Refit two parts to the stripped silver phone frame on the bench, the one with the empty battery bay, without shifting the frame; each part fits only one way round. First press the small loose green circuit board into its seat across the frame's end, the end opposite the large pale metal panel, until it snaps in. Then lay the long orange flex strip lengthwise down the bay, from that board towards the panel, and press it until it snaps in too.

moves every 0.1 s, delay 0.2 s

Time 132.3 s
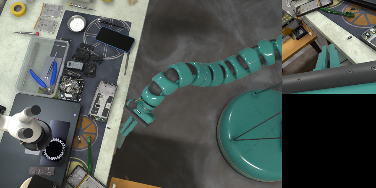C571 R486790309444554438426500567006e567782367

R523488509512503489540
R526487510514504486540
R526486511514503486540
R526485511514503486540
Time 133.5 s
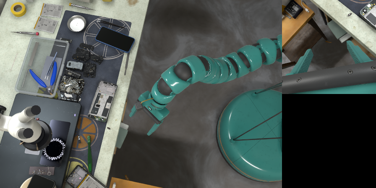C571 R502782316461584462431500572094e566760361

hold
R502488515504495506460e505498508
R504478530509488513460e510496517
R503477535516477519460e512496519
R502484530522467521500
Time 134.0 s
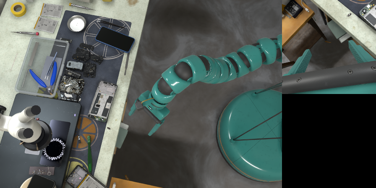C571 R502779320458583464428493569095e568759364

R499491529527463522500
R497495530529463523460
R496497530530463523460
R496498530531464522500
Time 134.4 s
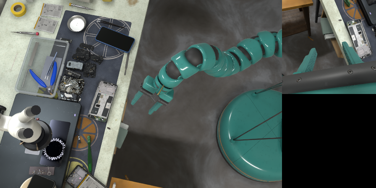C571 R502773333448579468415453521055e573760369

R496499529531466520500
R495500528531468518500e509507507
R495499528532469518500e507508502
R495499528533470517500e506510498
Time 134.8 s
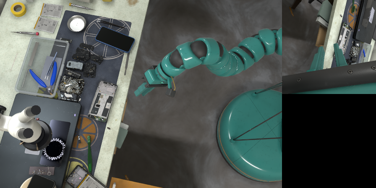C571 R500773346439574473439434456015e578763372

R496499527534471516500e504510496
R496499527535472515500e501511495
R496500527537472515500e501510496
R495499529539471515500e502510500
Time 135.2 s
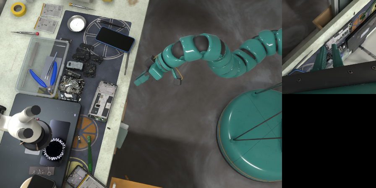C571 R498772358432570479483456412015e579768371

R495499529541471514500
R495500530542472513500
R495499530543472512500
R495498531544473510500
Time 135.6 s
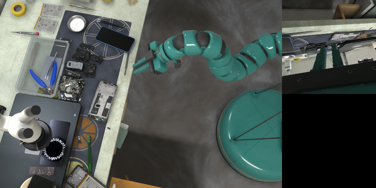C571 R495773370425564486528512405015e580771371

R496498531545474509500
R496499530546475508500
R495499530546476507500
R495500530547477506500
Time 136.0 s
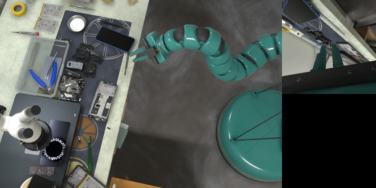C571 R493772384419559495552567447015e580775374

R495500531547478504500e499511509
R495499529548478503500e500510509
R495498530548479502500
R495499530549480500500
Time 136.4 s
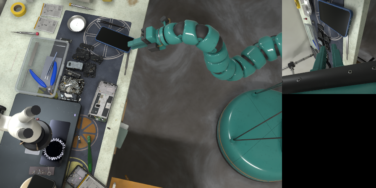C571 R491773397415553504553583519015e579779378

R496501526542484499500
R498501516528490499500
R499501508516495500500
R499501505511496500500
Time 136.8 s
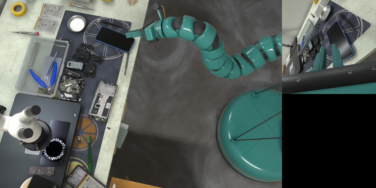C571 R488773408413547513539552576015e577784383

R499501505510496499500
R499501505511496499500
R498501505511496499500
R498502506511497500500
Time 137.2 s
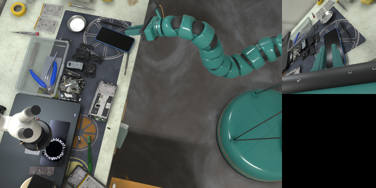C571 R488774411412546516535537586015e577786384

R499502506510497500500
R499503506511496499500
R496505510513497499500e493520535
R494508513516497499500e497519537
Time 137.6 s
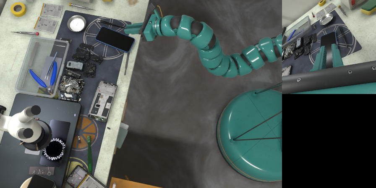C571 R487775414412543518530523592015e575790389

R494511515517497498500e502516536
R494512516514498499500e505513531
R493513518507502502500e506513523
R494512517501504503500e505511515
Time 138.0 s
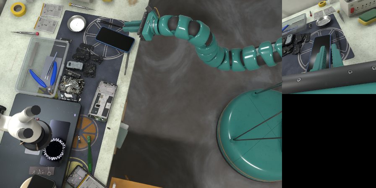C571 R484779420412541523527502596015e575796403

R497506510499503503500e502507508
R500499503500501502500
R501498499
hold
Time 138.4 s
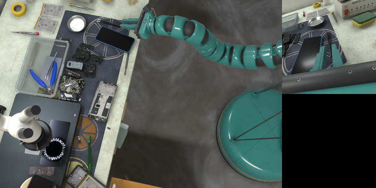C571 R482783426412538528530500595015e577799407

hold
hold
R498506500e500503503
R496512500e503506507
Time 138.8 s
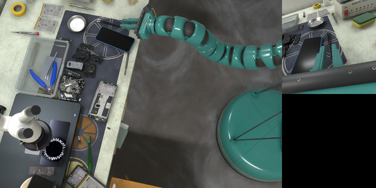C571 R482783425411537528530500595015e577799407

R497512499e503506505
R499508499e502506501
R500505499e502505501
R501503500
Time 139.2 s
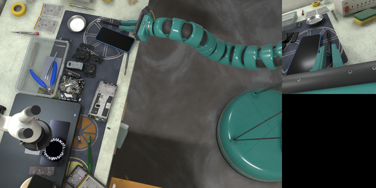C571 R481787425412537528530500595015e578801408

hold
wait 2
R500499499500500500485
hold
R501499499
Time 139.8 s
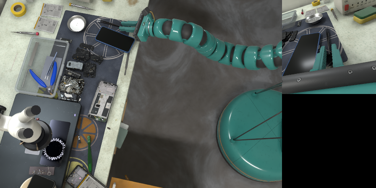C571 R481788426411537528530500595015e578802409

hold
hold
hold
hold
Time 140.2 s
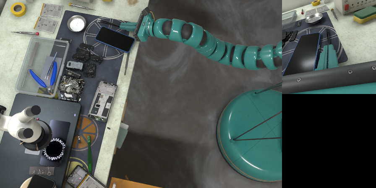C571 R481788426411537528530500595001e578802409

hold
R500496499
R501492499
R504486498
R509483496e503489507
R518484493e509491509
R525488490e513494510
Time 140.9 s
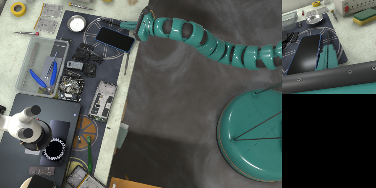C571 R482785425411537528530500595002e578799410

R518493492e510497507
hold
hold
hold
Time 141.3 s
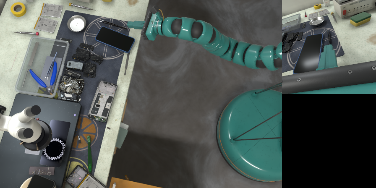C571 R489781423411537528530500595000e582798413

R496502501502500504515
R491506503503500508500
R489507504503500510500
R491506503502500509500
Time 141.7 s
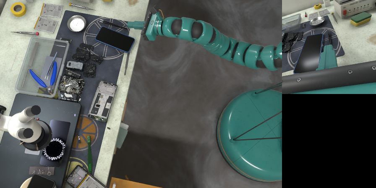C571 R488782423410534528530500595000e583801413

hold
R499500500501500502500
R501499500501500501500
hold
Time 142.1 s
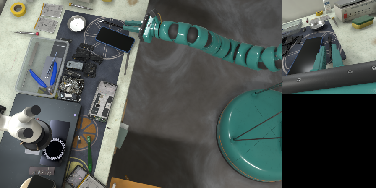C571 R484784424408525529530500595015e584805413

hold
hold
hold
R498504499500502500500
R496509499500503500500
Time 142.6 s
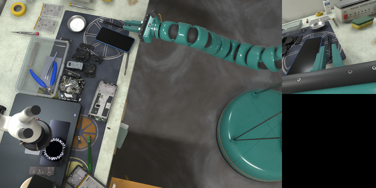C571 R485784425407524529530500595015e585806413

R497510499
R500506499
R501502499
hold
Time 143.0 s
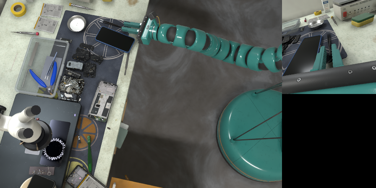C571 R483788425408524532533500595015e585808411

hold
R500500499500500500496
hold
hold
R500500499500500500497
